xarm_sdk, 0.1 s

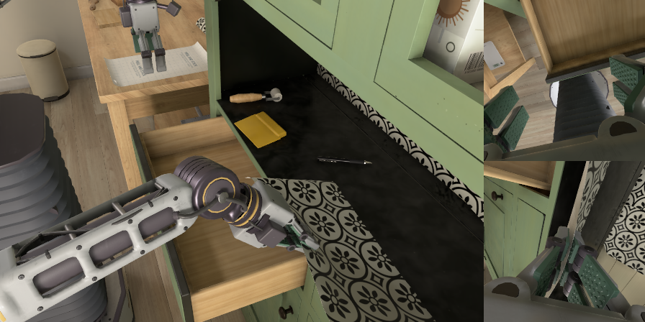R 646 -550 956, 70 -6 -71, 71 -2 70, 2. L 507 -4 1063, 0 0 -100, 0 -100 0, 112. Camera 387 -915 1490, 28 71 -64, 93 -37 0
right.set_servo_cartesian([646.2, -549.7, 956.1, 135.3, 1.6, 86.6])
right.set_gripper_position(13)
left.set_servo_cartesian([507.3, -3.8, 1062.6, -179.9, 0.1, 0.0])
left.set_gripper_position(850)

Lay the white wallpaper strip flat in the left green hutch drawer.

right.set_servo_cartesian([633.1, -523.6, 993.1, 143.8, 1.7, 86.8])
right.set_gripper_position(0)
left.set_servo_cartesian([507.5, -4.1, 1062.5, -179.9, 0.0, 0.0])
